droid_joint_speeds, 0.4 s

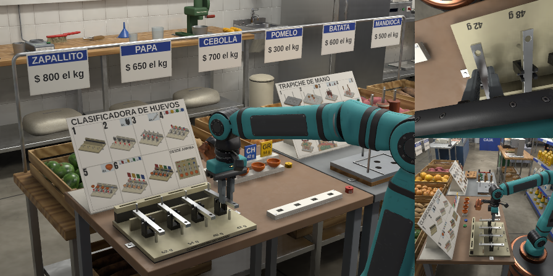R joints -21 -14 117 0 77 14, 479 164 76, 1 1 -100, -13 99 1, 15. Camera -842 872 767, 85 -42 -32, -44 -90 0

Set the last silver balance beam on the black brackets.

[0.00, 0.01, 0.03, 0.00, -0.04, 0.00, 1.00]
